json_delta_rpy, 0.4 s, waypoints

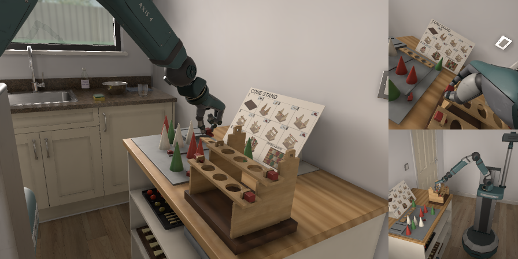R 309 -552 221, 29 -7 -96, 5 -99 9, 5, tips 15 33 124, 16 61 126, 7 44 66. Base. Camera -387 -169 473, 86 -42 -31, -42 -90 4

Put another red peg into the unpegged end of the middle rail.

{"arm": {"position": {"x": 15.2, "y": -26.5, "z": -17.3}, "rotation": {"roll": -0.1, "pitch": 0.1, "yaw": -0.1}, "grip": 0.00, "thumb": {"thumb_x": 1.4, "thumb_y": 13.7, "thumb_z": -3.9}, "index": {"index_x": 1.6, "index_y": -13.9, "index_z": -4.0}, "middle": {"middle_x": 0.0, "middle_y": 0.6, "middle_z": -2.6}}}
